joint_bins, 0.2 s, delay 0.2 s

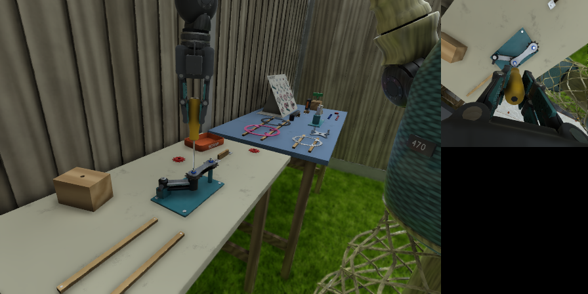R joints 152 9 20 113 -24 -45 118, 663 -113 238, 0 0 -100, -100 -5 0, 24. Torso joints 594. Camera 609 415 369, -2 -93 -38, -100 0 6

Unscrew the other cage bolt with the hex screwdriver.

128 128 128 128 128 129 128 35 128
